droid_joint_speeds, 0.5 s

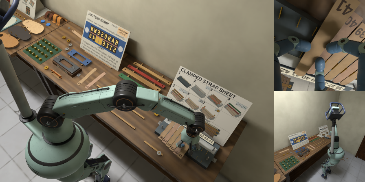R joints 56 57 59 9 60 -150, 348 -548 866, 1 0 -100, 0 100 0, 29, tips 0 -25 133, 18 11 132, -18 11 132. Torso joints 268. Base. Camera -191 -637 1954, 48 39 -79, 63 -77 0

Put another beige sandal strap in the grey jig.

[-0.02, 0.06, -0.05, 0.00, 0.00, 0.03, 0.90, 0.000, 0.000, 0.000, 0.000, 0.000, 0.000, 0.000, 0.000, 0.000, 0.000, 0.000, 0.000, 0.000]
